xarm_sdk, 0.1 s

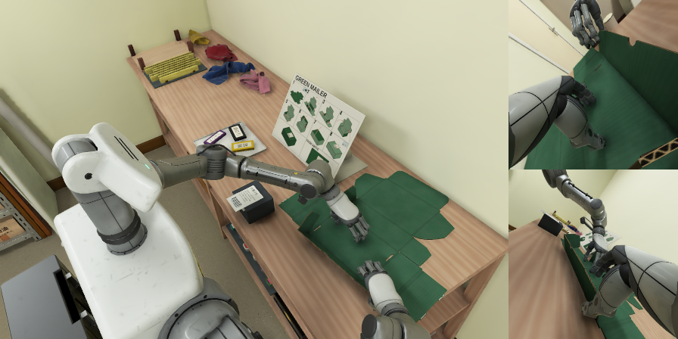R 515 -164 51, 27 44 -85, 45 72 52, 63, tips 12 11 134, 25 91 135, 6 91 135, -11 91 131. L 641 19 19, 18 -3 -98, -2 100 -3, 73, tips 11 -6 134, 25 -95 136, 6 -96 135, -11 -97 131. Base. Camera 47 -455 1016, 37 64 -68, 79 -60 -13
right.set_servo_cartesian([515.2, -164.5, 51.2, 148.7, -0.1, 147.9])
right.set_gripper_position(519)
right.move_thumb(12.2, 11.4, 133.6)
right.move_index(24.6, 90.8, 135.5)
right.move_middle(6.4, 90.9, 135.3)
right.move_ring(-11.2, 90.9, 131.2)
left.set_servo_cartesian([641.4, 18.9, 18.8, -178.1, 10.3, -178.5])
left.set_gripper_position(597)
left.move_thumb(11.4, -6.4, 133.8)
left.move_index(24.7, -94.8, 135.7)
left.move_middle(6.4, -96.1, 135.4)
left.move_ring(-11.2, -96.8, 131.3)
base.move(0.0, 0.0, 0.0)

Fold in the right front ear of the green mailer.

right.set_servo_cartesian([547.2, -165.3, 45.2, 146.6, -0.1, 149.2])
right.set_gripper_position(494)
right.move_thumb(12.2, 14.3, 133.6)
right.move_index(24.6, 88.8, 135.5)
right.move_middle(6.4, 89.4, 135.3)
right.move_ring(-11.2, 89.9, 131.2)
left.set_servo_cartesian([642.0, 21.1, -0.9, -180.7, 10.2, -178.6])
left.set_gripper_position(658)
left.move_thumb(11.3, -5.2, 133.8)
left.move_index(26.5, -105.0, 135.1)
left.move_middle(6.4, -95.6, 135.4)
left.move_ring(-11.1, -96.3, 131.3)
base.move(-0.1, -0.1, 0.0)
